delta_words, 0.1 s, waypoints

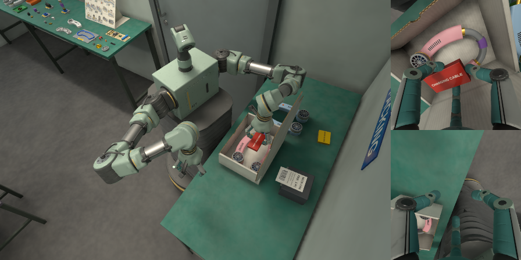R -97 850 423, 0 100 0, -68 0 74, 68, tips 0 -42 147, 37 21 147, -36 21 147. L 205 908 592, -1 100 0, 58 0 81, 49, tips 0 29 145, 30 -16 146, -30 -16 146. Base. Camera 1038, -8 81 58, 99 10 0

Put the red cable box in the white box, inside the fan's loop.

R right 0 tipaway 0 open 1t500499500i500500500m500500500 L down 30 close 15t500498499i487502497m512503497 B500500500
